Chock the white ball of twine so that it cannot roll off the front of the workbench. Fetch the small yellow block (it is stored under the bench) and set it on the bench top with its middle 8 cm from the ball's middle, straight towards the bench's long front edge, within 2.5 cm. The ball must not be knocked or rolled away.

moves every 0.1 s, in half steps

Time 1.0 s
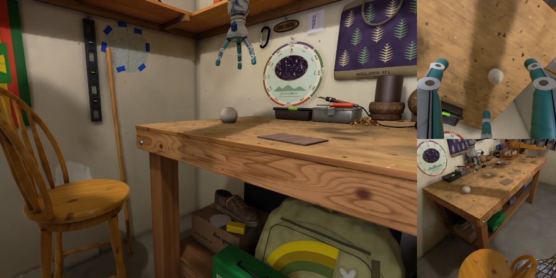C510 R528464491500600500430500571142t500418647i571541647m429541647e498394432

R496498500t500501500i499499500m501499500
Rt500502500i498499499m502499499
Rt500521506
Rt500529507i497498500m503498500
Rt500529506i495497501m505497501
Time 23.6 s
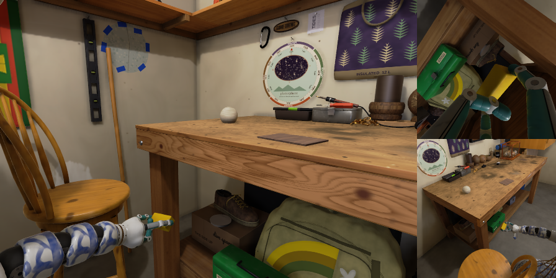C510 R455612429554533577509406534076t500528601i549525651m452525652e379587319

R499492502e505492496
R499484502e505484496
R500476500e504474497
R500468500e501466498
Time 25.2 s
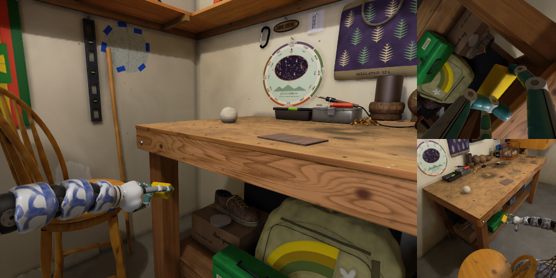C510 R455582429554533577509406534075t500528601i549525651m452525652e380558319

R497450501e501450498
R497452501e501450498
R499448502e500448500
R499446502e500448500
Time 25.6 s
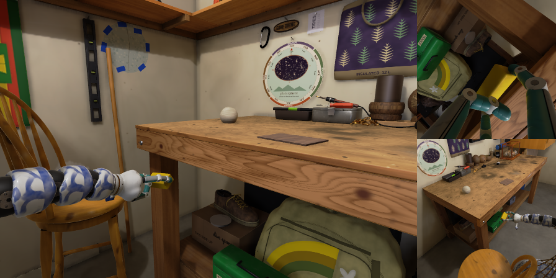C510 R455572429554533577509406534076t500528601i549525651m452525652e380549319

R499448502e500448500
R500450500e500448500
R500446500e500446500
R499446502e500446500
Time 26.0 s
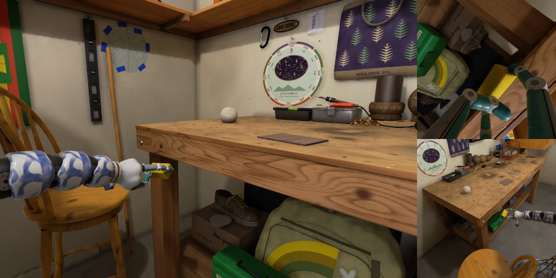C510 R455564429554533577509406534075t500528601i549525651m452525652e380540319

R499444502e501446498
R499446502e501448498
R499448502e501448498
R497448501e500448500
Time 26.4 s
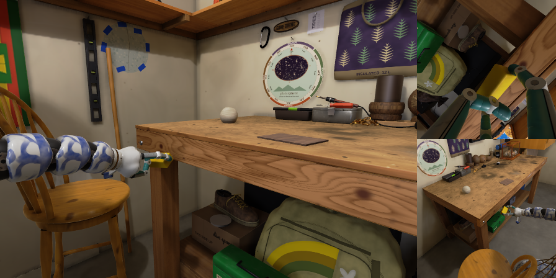C510 R455554429554533577509406534075t500528601i549525651m452525652e380531319

R497450501e498448499
R499448502e500448500
R499446502e500448500
R499446502e500448500
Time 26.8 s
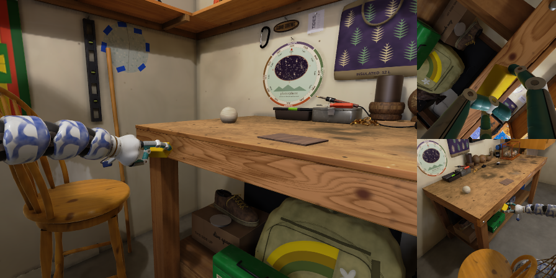C510 R455546429554533577509406534076t500528601i549525651m452525652e380522319

R499448502e501448498
R499448502e501448498
R499448502e501448498
R497448501e498448499
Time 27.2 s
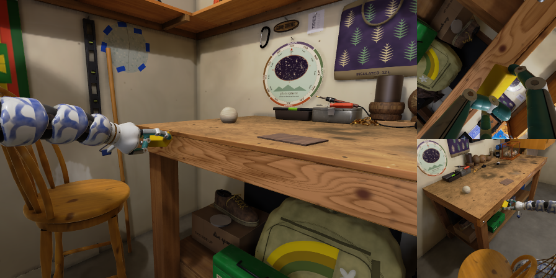C510 R455537429554533577509406534075t500528601i549525651m452525652e380513319

R497448501e498448499
R499446502e500448500
R500448500e501448498
R500450500e501448498
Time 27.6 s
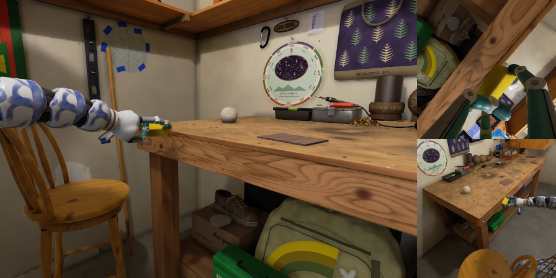C510 R455527429554533577509406534076t500528601i549525651m452525652e380504319

R499456502e500450500
R499462502e500454500
R499470502e500464500
R499478502e501476498
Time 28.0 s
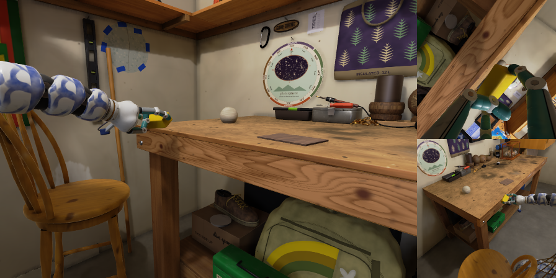C510 R455521429554533577509406534075t500528601i549525651m452525652e380497319

Re501488498
hold
hold
hold
hold
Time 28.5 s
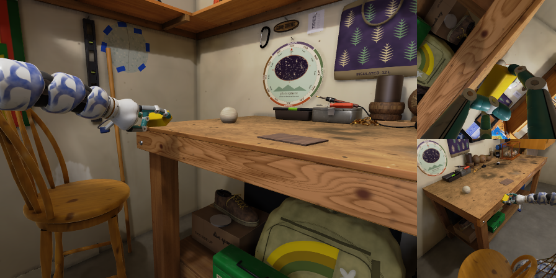C510 R455520429554533577509406534075t500528601i549525651m452525652e380495319

R511490522502500501500
R526482545503500504500
R543472569502500505500
R554468584500502509500
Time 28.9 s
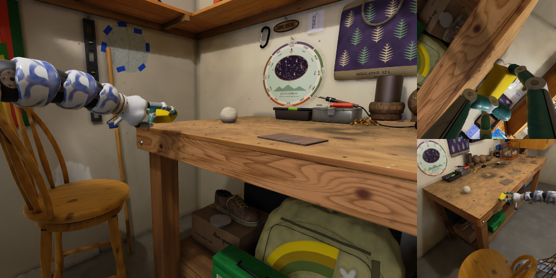C510 R460517437553534578511406533076t500528601i549525651m452525652e385497325

R559472596496502512500e560510610
R566474604493504514500e565506628
R566482604486504518500
R565484601484506519500
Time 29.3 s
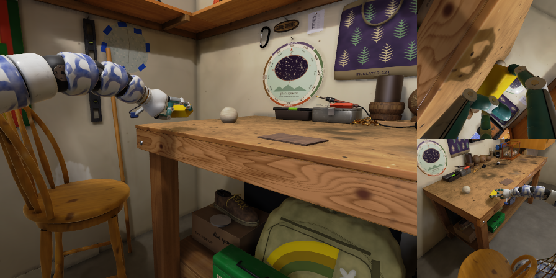C510 R470514452552540575518409536075t500528601i549525651m452525652e396498345

R561488595481506519500
R559488591479506519500
R556490587479508519500
R554494584478510520500
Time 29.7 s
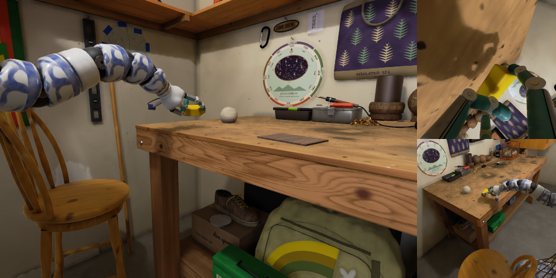C510 R482514469549556567531417546075t500528601i549525651m452525652e407495369

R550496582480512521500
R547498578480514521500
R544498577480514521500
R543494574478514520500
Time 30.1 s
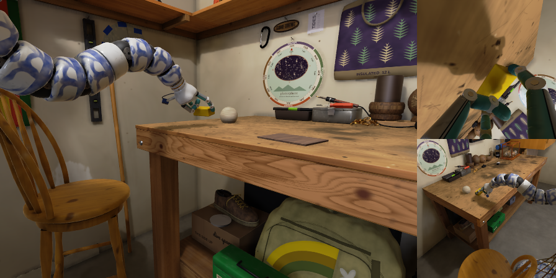C510 R490514483546569556545428552075t500528601i549525651m452525652e417489392

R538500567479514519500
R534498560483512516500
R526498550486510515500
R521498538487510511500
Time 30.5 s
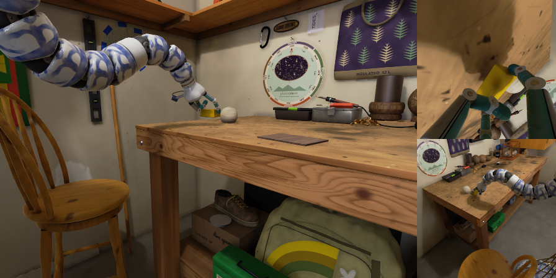C510 R496515493543579545555438556075t500528601i549525651m452525652e426482410

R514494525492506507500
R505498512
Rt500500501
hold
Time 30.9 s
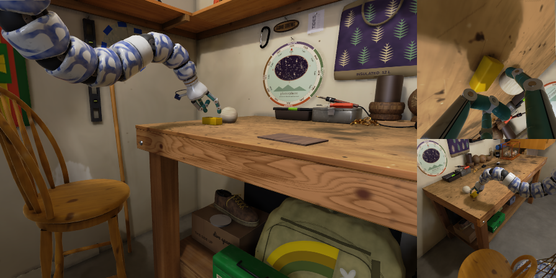C510 R498515495541581542558441557066t500528602i541524652m459524652e429478416

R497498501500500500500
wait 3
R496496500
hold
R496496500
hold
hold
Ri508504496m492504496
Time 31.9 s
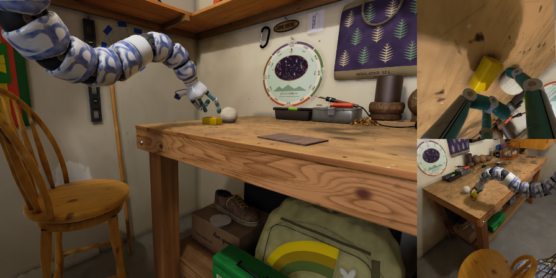C510 R497515495541581542558441557066t500528602i541524652m459524652e429478416

Ri511506497m490505497
Ri512506497m489506497
Ri512507497m487507497
hold
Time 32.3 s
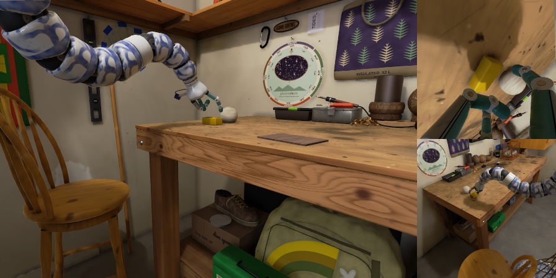C510 R497515495541581542558441557083t500528602i553530648m448530649e429478416

hold
hold
hold
Rt500500498
Rt500499497
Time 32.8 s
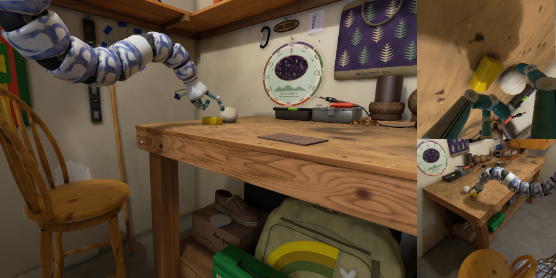C510 R497515495541581542558441557092t500528601i558533647m442533647e429478416

hold
hold
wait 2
R496512500
R496528500500498500500t500501501
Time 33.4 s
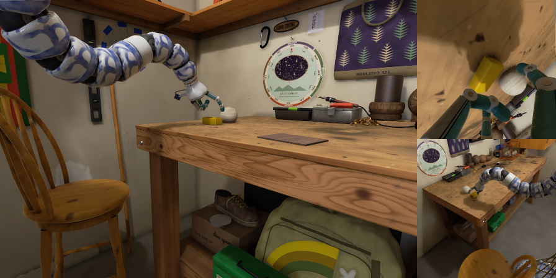C510 R497515495541581542558441557091t500527599i558533647m442533647e429478416

R496540498497498501500
R497542496497498501500t500501502
R499536497497498501500
R499530497t500499498
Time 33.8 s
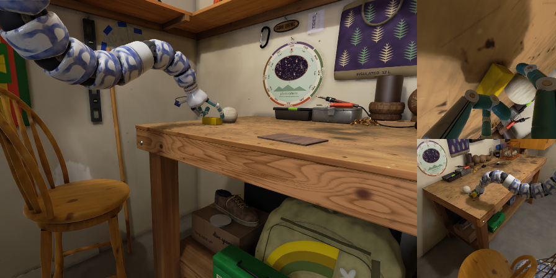C510 R497523495540582541557443558092t500528601i558533647m442533647e429481415

R498518499t500499497
hold
hold
hold
Ri491495500m509495500
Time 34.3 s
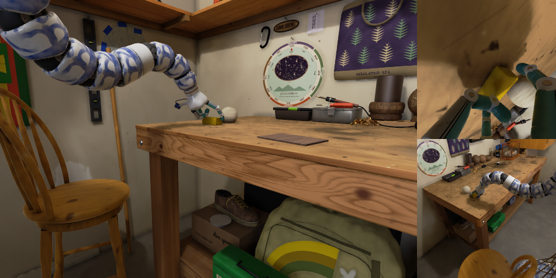C510 R497525495540582541557443558091t500527598i558533647m442533647e429482414

Ri481489501m519489501
Rt500500501i486492503m515491503
Ri491495504m509495504
Rt500500502i492497504m508497504
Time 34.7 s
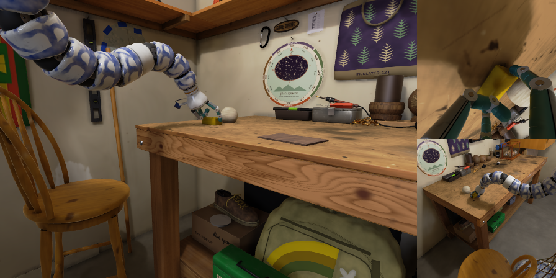C510 R497524495540582541557442558076t500527599i548527650m451527650e429482414

Ri491498504m509498504
Rt500501502i489497503m513497503
Rt500501502i488497502
hold
hold
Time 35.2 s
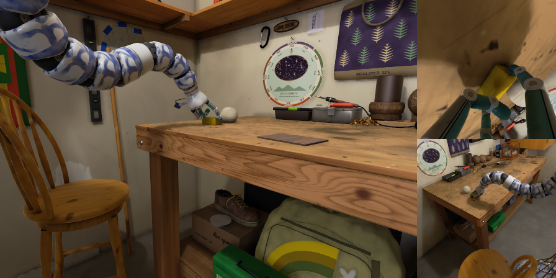C510 R497524495540582541557442558076t500528602i548526653m452526653e429482414

R500486504
R503472508
R513470518
R521478524
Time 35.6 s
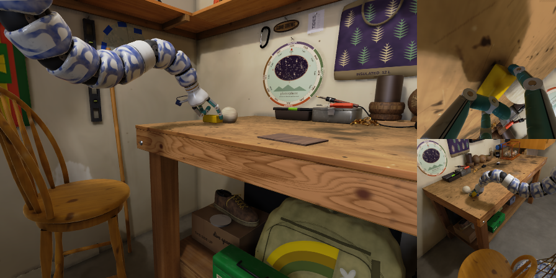C510 R498522496540582541557443558076t500528602i548526653m452526653e431480416

R525492526500502500500
R522506523
R512514515
R505516507
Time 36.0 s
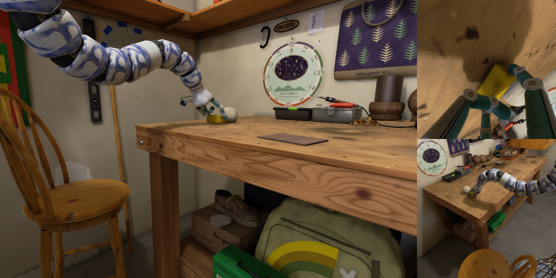C510 R503522500540582541558443558076t500529602i548526653m452526653e435478420

R501512503
hold
hold
hold
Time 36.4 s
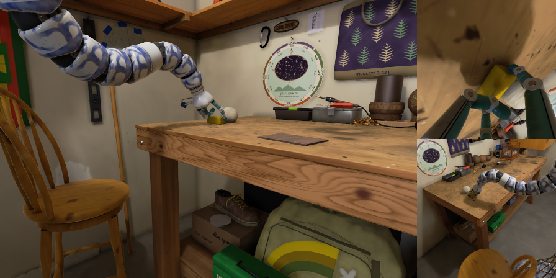C510 R503524501540582541558443558076t500528602i548526653m452526653e435479420

hold
Ri510506499m490506499
Ri518511496m482511496
Ri519512495m481512495
Ri514509495m486509495
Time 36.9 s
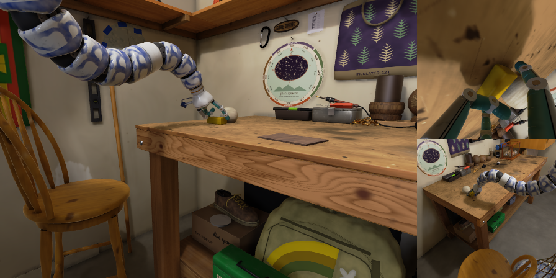C510 R503524501540582541558443558092t500529602i559532651m441532652e435479420

Ri503503497m497503497
Rm499501498
Rt500499498i498500499m501500498
Rt500499497i498499499m502499499
Rt500499497
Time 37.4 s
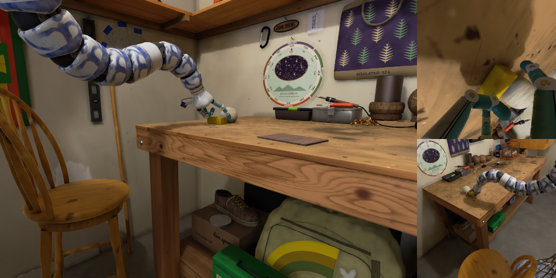C510 R503524501540582541558443558100t500527599i564536647m436536647e435479420

hold
hold
R488472494
R477444484
R469416477504500497500
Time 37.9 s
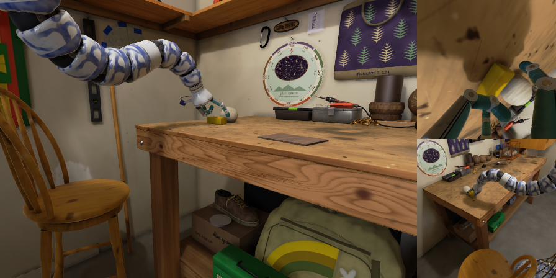C510 R502520499540582541558443558099t500527599i563536647m437536647e434478419

R468400475505500494500t500500501
R467396472507500490500
R473392475512500486500t500501502
R474402480512500486500
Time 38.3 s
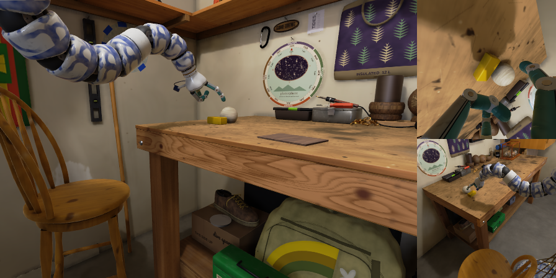C510 R497503495544578544555437555100t500528600i563536647m437536647e428475416

R481416484511502488500
R487444491t500499498
Rt500499497
R496492498501500498500
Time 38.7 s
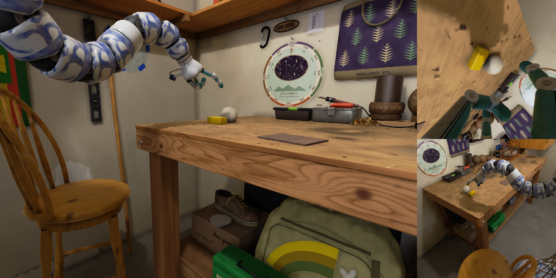C510 R495492493548573548552432552100t500527599i563536647m437536647e425474414

R496498498
R496498498
hold
Rt500477531i481490500m519490500
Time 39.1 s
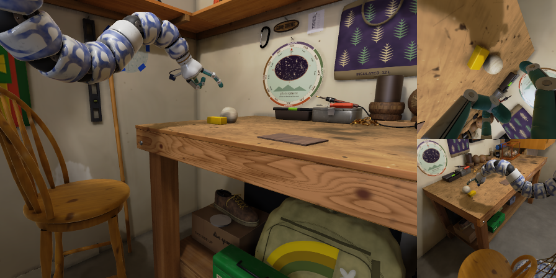C510 R495492493548573548552432552099t500527598i563536647m437536647e425474414

Rt500438548i492496499m509496499
Rt500416544i505503499m495503499
Rt500418522i519511499m481511499
Rt500447504i516509500
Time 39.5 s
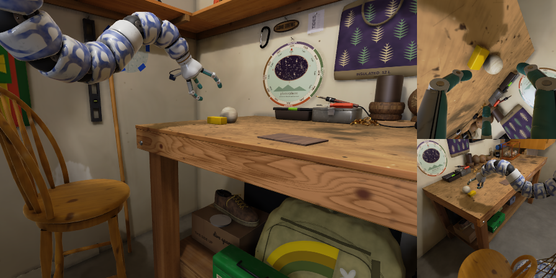C510 R495492493548573548552432552115t500449649i563536647m437536647e425474414

Rt500469497
hold
hold
hold
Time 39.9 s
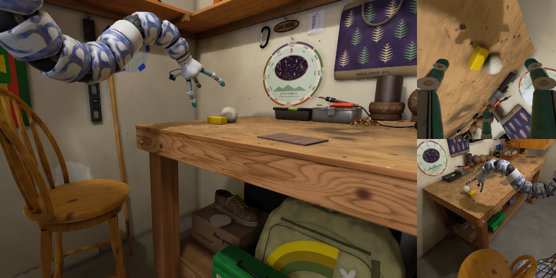C510 R495492493548573548552432552142t500418647i571541647m429541646e425474414

hold
hold
hold
hold
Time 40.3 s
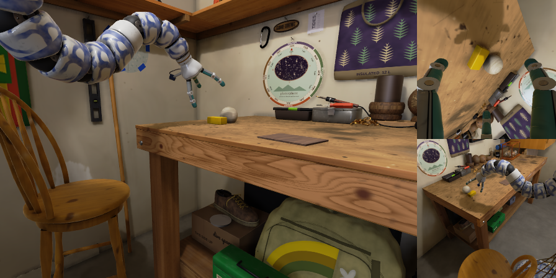C510 R495492493548573548552432552142t500418646i571541647m429541646e425474414

hold
hold
hold
hold
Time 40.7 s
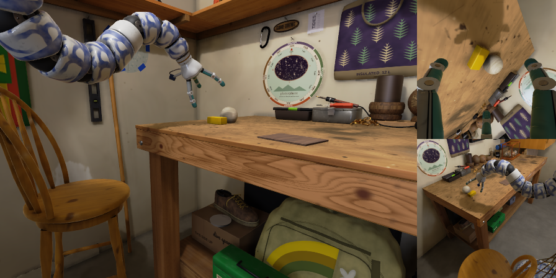C510 R495492493548573548552432552142t500418646i571541647m429541646e425474414

done
